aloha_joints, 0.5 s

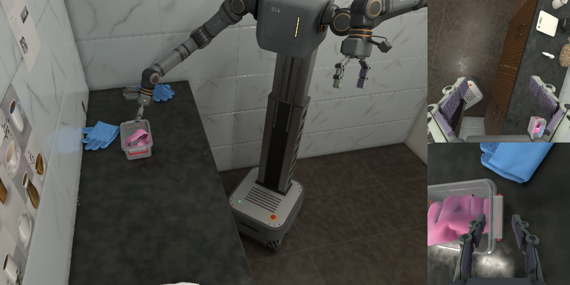R joints -4 47 74 49 -44 35, 495 -542 78, 50 -10 -86, -66 -69 -30, 50. L joints 18 121 131 104 -71 -77, 423 343 518, 38 14 -91, 84 -45 28, 106. Torso joints 922. Camera 1390 459 1050, -64 -40 -65, -53 85 1
[0.307, 2.108, 2.279, 1.820, -1.247, -1.349, 1.00, -0.071, 0.813, 1.288, 0.859, -0.776, 0.609, 0.47, 0.922]

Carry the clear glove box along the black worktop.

[0.306, 2.109, 2.279, 1.820, -1.246, -1.350, 1.00, -0.069, 0.812, 1.285, 0.859, -0.777, 0.607, 0.10, 0.922]
